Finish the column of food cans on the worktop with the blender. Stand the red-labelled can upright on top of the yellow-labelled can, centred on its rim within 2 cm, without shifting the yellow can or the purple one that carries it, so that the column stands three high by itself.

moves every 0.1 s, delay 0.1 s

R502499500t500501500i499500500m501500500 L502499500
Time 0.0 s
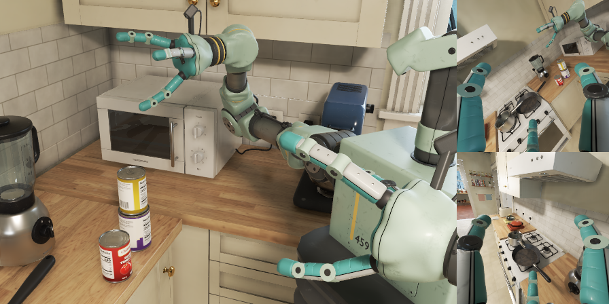C523 R461548466421507439447543573142t500418647i571541647m429541647e513599544 L527557358431507572572501569142t500582647i571459647m429459647e592607280

R501503501501500499500t500509500i492496500m508496500
R499510503502501498500t500512500i490494500m510494500
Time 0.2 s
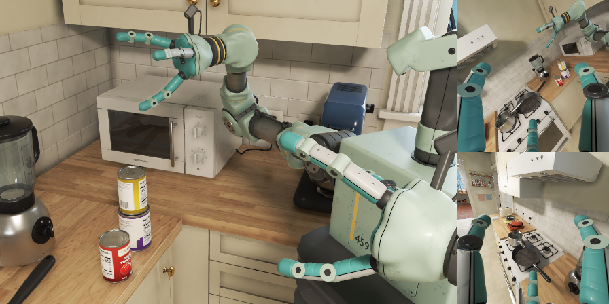C523 R461548466421507439447543573142t500421647i568540647m432540647e513599544 L527556358431507572572501569142t500582647i571459647m429459647e592607280

R497522505505502494500t500511500i491494500m509494500
R495534508508503491500t500503501i495497501m505497501
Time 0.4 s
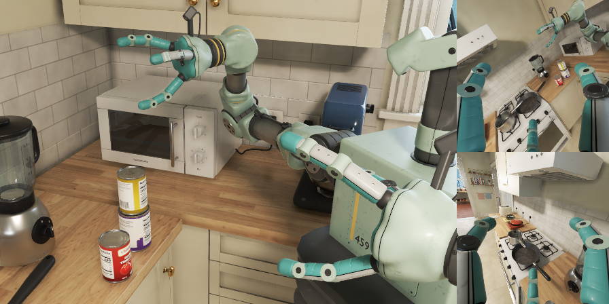C523 R460551466421511440449542575125t500430647i561535647m439535647e513600544 L527557358431507572572501569142t500582647i571459647m429459647e592607280

R493545511512504487500t500515502i479488502m521488502
R491553513514505485500t500499499i499500499m501500499
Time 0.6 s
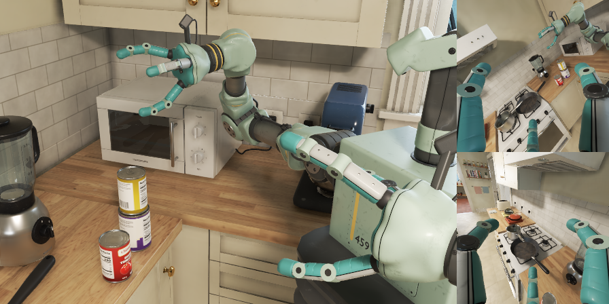C523 R459556468421517441452541577122t500430648i559534648m441534648e513601544 L527557358431507572572501569142t500582647i571459647m429459647e592607280

R491557514515505483500t500499498
R490560514516506483500t500501499i499499499m501499499
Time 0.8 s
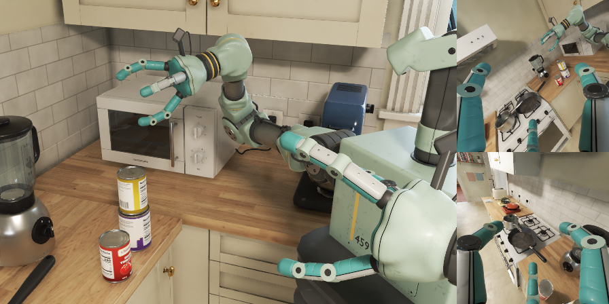C523 R457569471421531447459538583112t500433647i554532648m446532648e514605544 L527557358431507572572501569142t500582647i571459647m429459647e592607280

R490560514516506482500t500499499i505502499m495502499
R490561514516506482500t500499500
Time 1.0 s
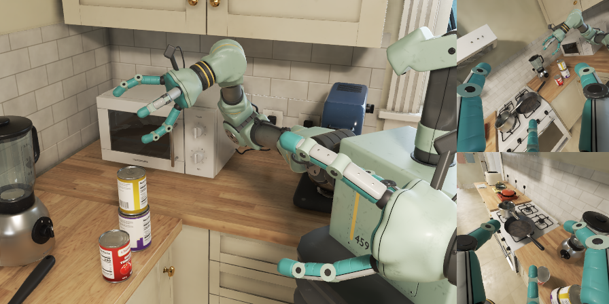C523 R456577473423541451464535586110t500435647i554531647m446531647e515606544 L527557358431507572572501569142t500582647i571459647m429459647e592607280

R490560514516505482500
R489560514516505482500
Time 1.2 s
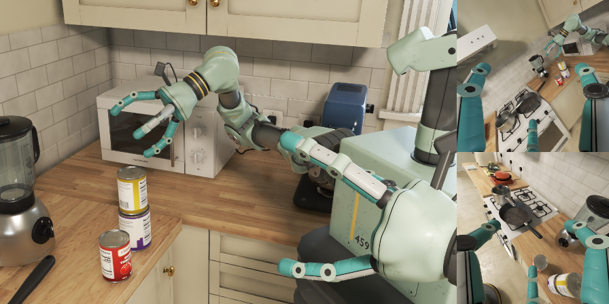C523 R453590476427556460471529591118t500433647i558533647m442533647e516607545 L527557358431507572572501569142t500582647i571459647m429459647e592607280

R488560513516506482500i501501500m499501500
R488561513516506483500
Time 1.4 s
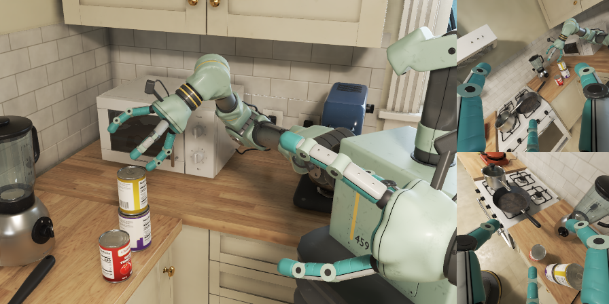C523 R451601478433566467477523595119t500432647i559533647m441533647e516606545 L527557358431507572572501569142t500582647i571459647m429459647e592607280

R488561512516506483500
R487561512516506483500
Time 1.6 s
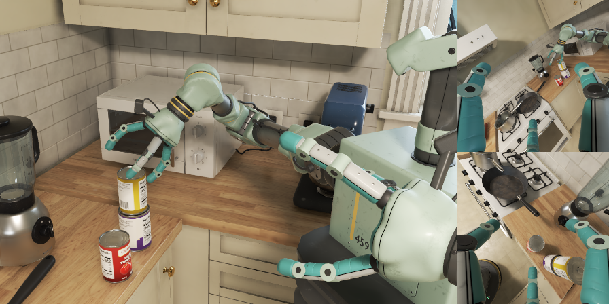C523 R449612480439575476482516597120t500432647i559534647m441534647e516604545 L527557358431507572572501569142t500582647i571459647m429459647e592607280

R486561511516506483500
R485561510516506483500
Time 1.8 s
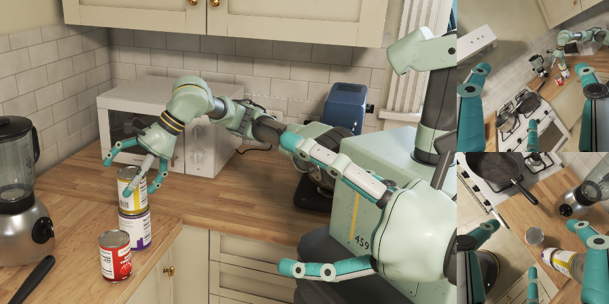C523 R446623482446583486486508599120t500432647i559534647m441534647e514600545 L527557358431507572572501569142t500582647i571459647m429459647e592607280

R486558508514505484500
R486553507512504487500
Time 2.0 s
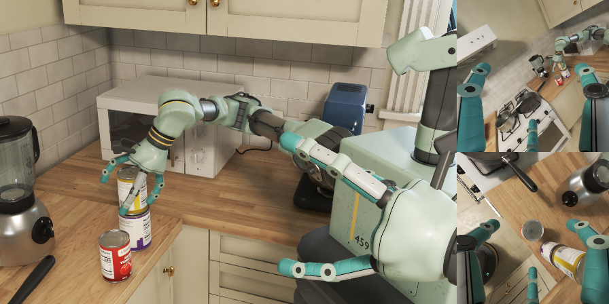C523 R444631484452588493489502599120t500432647i559534647m441534647e513597544 L527557358431507572572501569142t500582647i571459647m429459647e592607280

R489544505508503491500
R491533503
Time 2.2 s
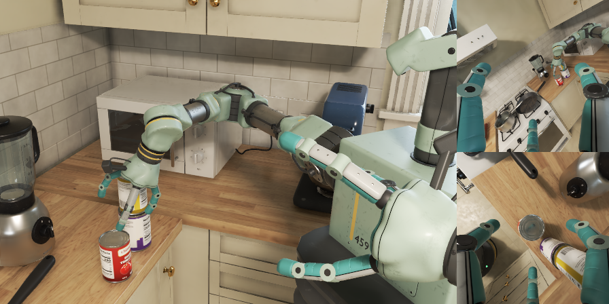C523 R441642485460592502492494599120t500432647i559534647m441534647e507586541 L527557358431507572572501569142t500582647i571459647m429459647e592607280

R495520502e491496494
R499509501e496501497
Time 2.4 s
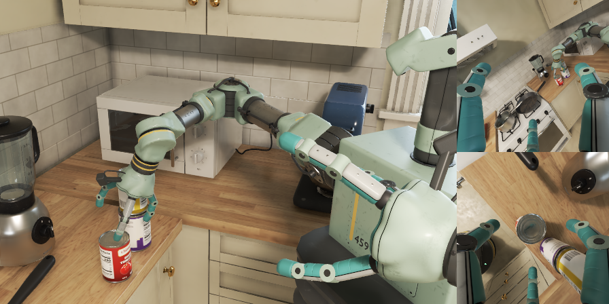C523 R440646486461592503492493599120t500432647i559534647m441534647e506584540 L527557357431507572572501569142t500582647i571459647m429459647e592607280

hold
hold
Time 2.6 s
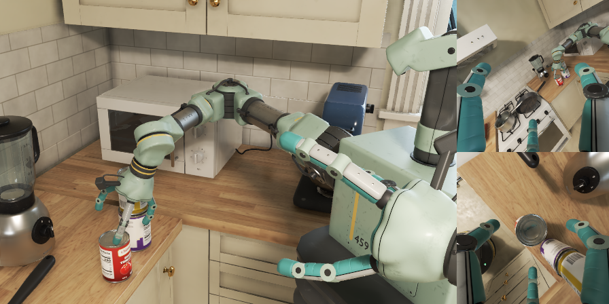C523 R440648486461592503492493599120t500432647i559534647m441534647e505585540 L527557358431507572572501569142t500582647i571459647m429459647e592607279

hold
hold
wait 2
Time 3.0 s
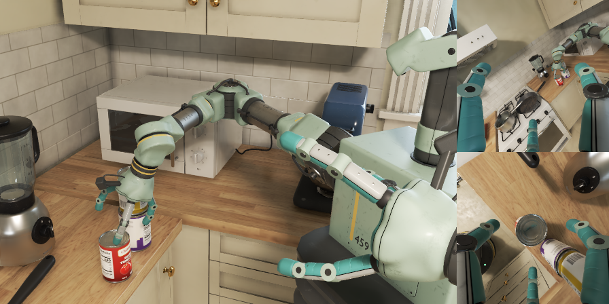C523 R440648486461592503492493599120t500432647i559534647m441534647e505585540 L527557358431507572572501569142t500582647i571459647m429459647e592607280

R502497500
R503496500
hold
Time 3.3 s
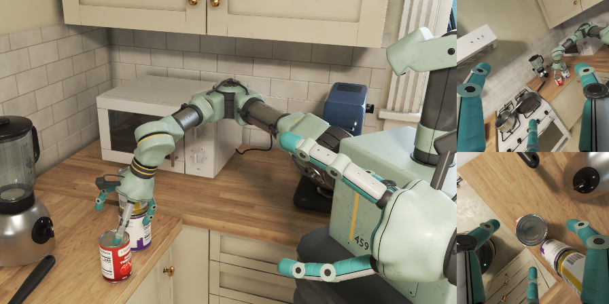C523 R440648486461592503492493599120t500432647i559534647m441534647e505585540 L527557358431507572572501569142t500582647i571459647m429459647e592607280

hold
hold
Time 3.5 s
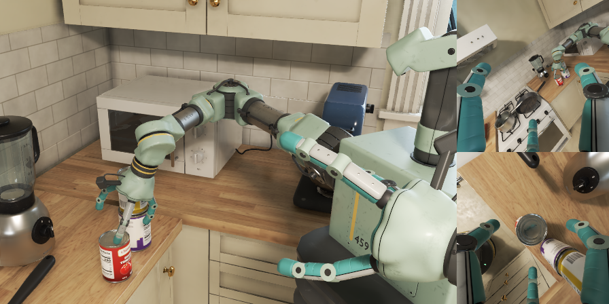C523 R440647486461592503492493599120t500432647i559534647m441534647e506585540 L527557358431507572572501569142t500582647i571459647m429459647e592607280

hold
R499503501
R496509501
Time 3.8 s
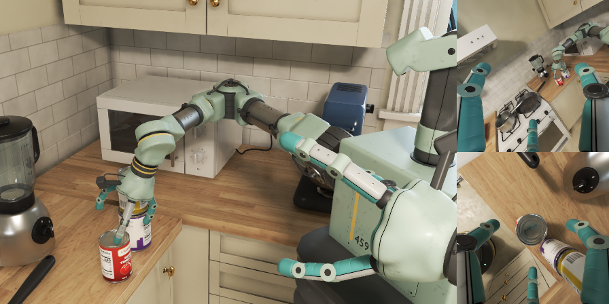C523 R440647486461592503492493599120t500432647i559534647m441534647e506585540 L527557358431507572572501569142t500582647i571459647m429459647e592607280

R493516502
R492521502t500505500i497498500m503498500
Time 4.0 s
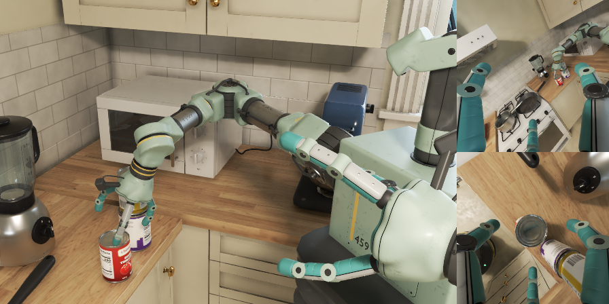C523 R439650486461592503492493599120t500432647i559534647m441534647e505585539 L527557358431507572572501569142t500582647i571459647m429459647e592607280

R492524501t500513500i490494500m510494500
R494525501
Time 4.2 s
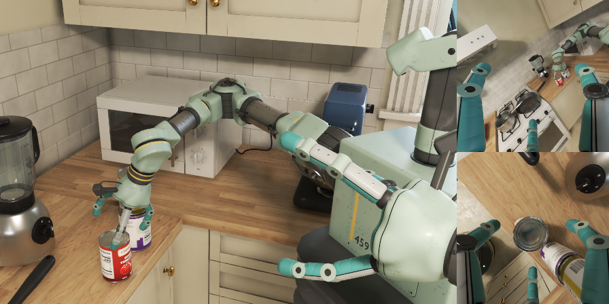C523 R437653486461592503492493599116t500435647i558533647m442533647e504584538 L527557358431507572572501569142t500582647i571459647m429459647e592607280

R495526501i490494500m510494500
R497526501t500503500i490494500m510494500
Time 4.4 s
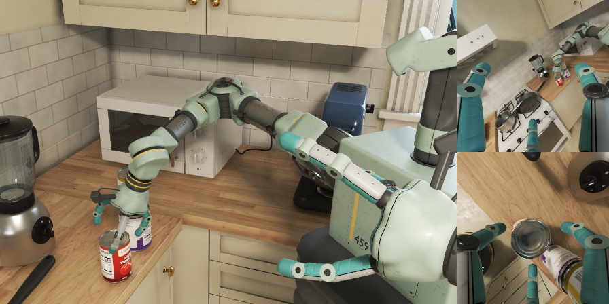C523 R436659486461592503492493599097t500444647i550528647m450528647e502584536 L527557358431507572572501569142t500582647i571459647m429459647e592607280

R498526501t500502500i490494500m510494500e488495490
R499523500t500505500i490494500m510494500e487491488
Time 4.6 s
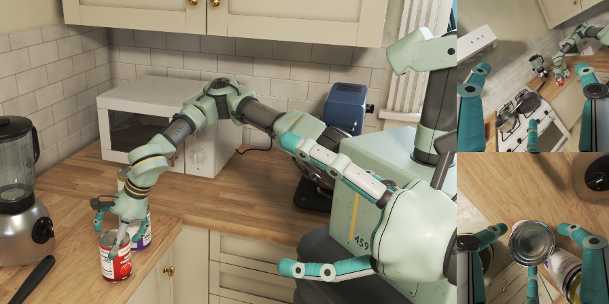C523 R435663486462592503492493599090t500445647i545526647m455526647e501583536 L527557358431507572572501569142t500582647i571459647m429459647e592607280

R500518500t500507500i490494500m510494500e489492490
R501512500t500508500i495498500m505498500e490493490
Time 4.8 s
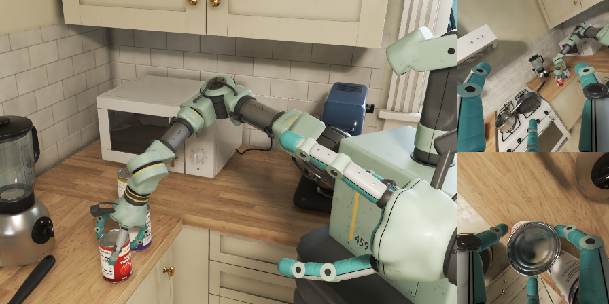C523 R435667486461592503492493599079t500448647i539522647m461522647e499582534 L527556358431507572572501569142t500582647i571459647m429459647e592607280

R502506500t500511500i500501500m500501500
R502503500t500505499i492496498m508495498
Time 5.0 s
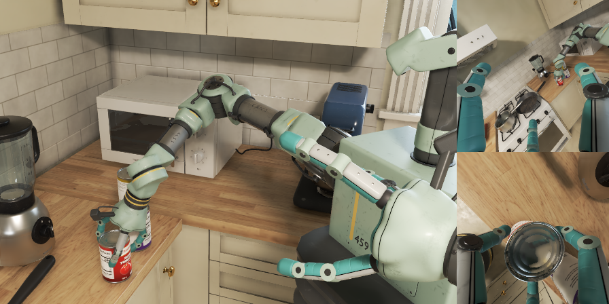C523 R435669486461592503492493599074t500452647i538522647m462523647e497581532 L527556358431507572572501569142t500582647i571459647m429459647e592607280

Rt500519496i473484491m526484491
Rt500531490i459475479m540475479
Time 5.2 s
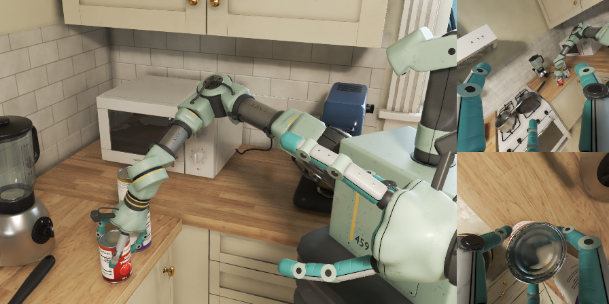C523 R435669486461592503492493599073t500453647i538522647m463523646e497581532 L527557357431507572572501569142t500582647i571459647m429459647e592607280

Rt500536488i455474475m544473476
Rm542474476
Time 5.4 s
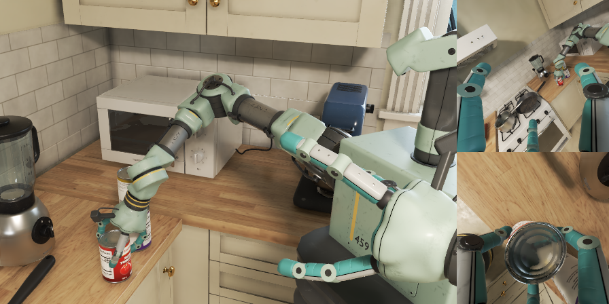C523 R435669486461592503492494599070t500454646i536521646m465522646e497581532 L527557358431507572572501569142t500582647i571459647m429459647e592607279

hold
Rm542474477
hold
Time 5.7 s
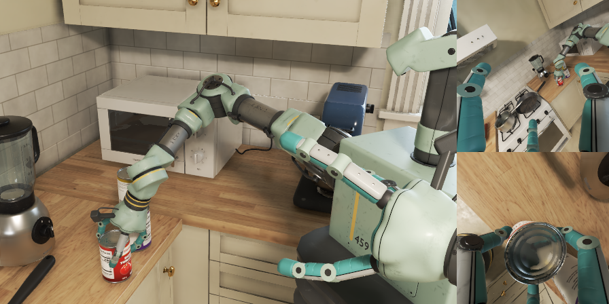C523 R435669486462592503492494599070t500454646i536521646m465522646e497581532 L527557358431507572572501569142t500582647i571459647m429459647e592607280

hold
R501493500
R502486500
R501474501
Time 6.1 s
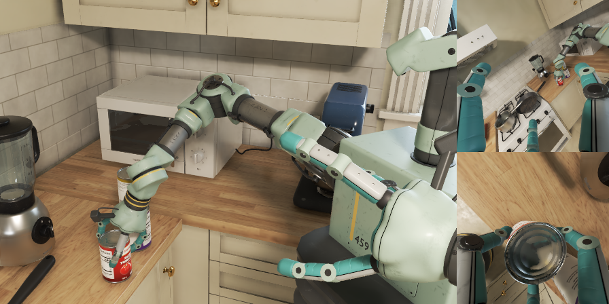C523 R435669486462592503492494599069t500454646i535521646m464521646e497581533 L527557358431507572572501569142t500582647i571459647m429459647e592607280

R501461501
R502447502
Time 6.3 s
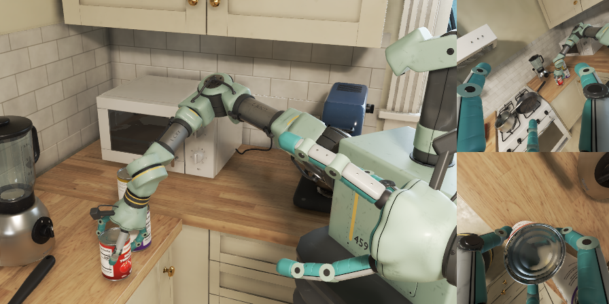C523 R435667487462592503492493599069t500454646i535521646m464521646e498580533 L526557358431507572572501569142t500582647i571459647m429459647e592607280

R502439503e514494510
R503434504
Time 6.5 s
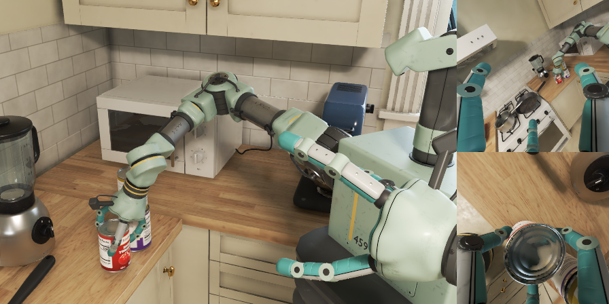C523 R435657487461592503492494599069t500454646i535521646m464521646e502579537 L527557358431507572572501569142t500582647i571459647m429459647e592607279

R502432506
R502432508i459474476m544475476
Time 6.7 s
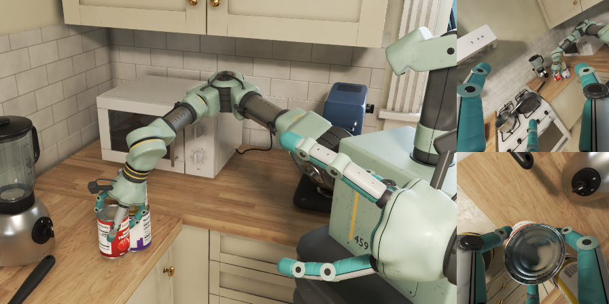C523 R435649488461592503492494599069t500454646i534521646m464521646e504579537 L527556358431507572572501569142t500582647i571459647m429459647e593607280

R502432510
R503432512
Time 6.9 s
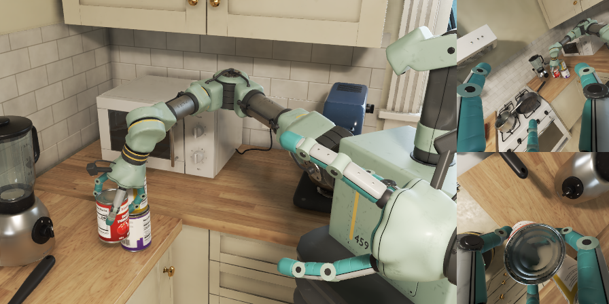C523 R435635489461592503492494599069t500454646i535521646m464521646e506576539 L527557358431507572572501569142t500582647i571459647m429459647e593607280

R503434513
R503441514e507479499
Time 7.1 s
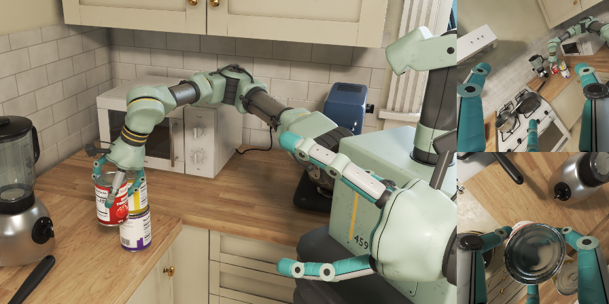C523 R434627491461592503492494599069t500454646i535521646m464521646e507575539 L526557358431507572572501569142t500582647i571459647m429459647e593607280

R503450514
R503462512
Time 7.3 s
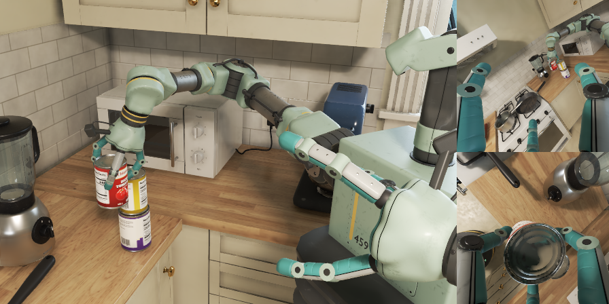C523 R435615494461592503492494599069t500454646i535521646m464521646e509570539 L527557358431507572572501569142t500582647i571459647m429459647e592607280

R503472509
R502483506
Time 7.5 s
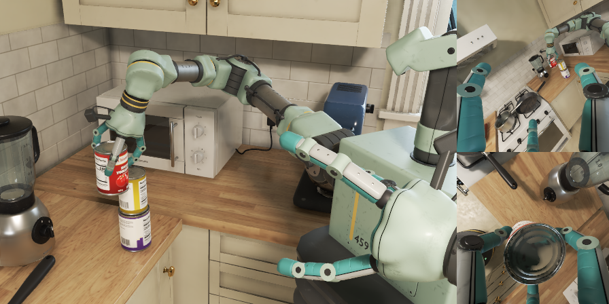C523 R435609496461592503492494599069t500454646i535521646m464521646e510568539 L527557358431507572572501569142t500582647i571459647m429459647e592607280

hold
hold
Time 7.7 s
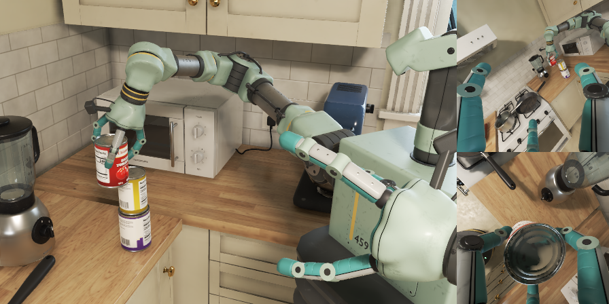C523 R435607497461592503492494599069t500454646i535521646m464521646e511567539 L527557358431507572572501569142t500582647i571459647m429459647e592607280

hold
R504496505
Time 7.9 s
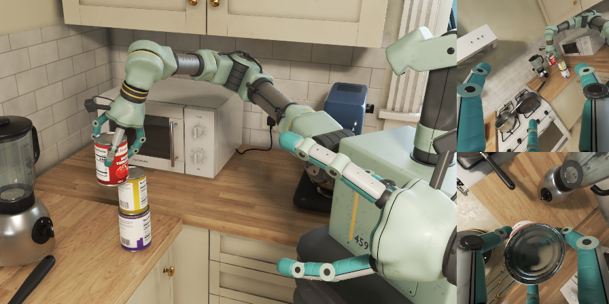C523 R435607497461592503492493599069t500454646i535521646m464521646e511567539 L527557358431507572572501569142t500582647i571459647m429459647e592607280

R506495512
R508494521500500499500
